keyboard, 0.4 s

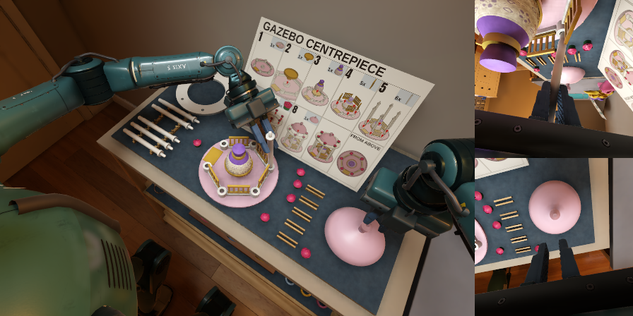R 257 467 153, 0 100 1, 82 0 -57, 17. L 77 507 348, 45 64 -62, 86 -14 49, 13. Base. Camera 647, 0 85 53, 100 0 0

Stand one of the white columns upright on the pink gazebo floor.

L> a2 f2 s1 x5
